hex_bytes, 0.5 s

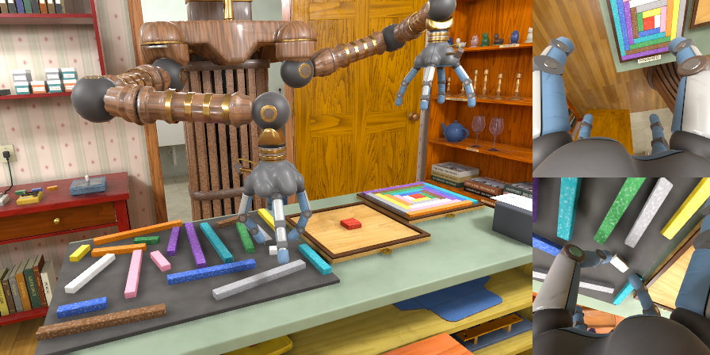R 7 366 799, 0 100 0, 100 0 7, 52, tips 0 -36 178, 146 0 158, 0 36 179, -146 0 158. L 533 121 1233, 0 100 0, -59 0 -81, 195, tips 0 110 179, 110 0 179, 0 -110 179, -110 0 179. Camera 418, -1 27 96, 100 4 0

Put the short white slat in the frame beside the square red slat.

7AD8138D38127F484CBAE8008008008008008008008008008008008008007FF800800800800000800800800800800800800800800800800800
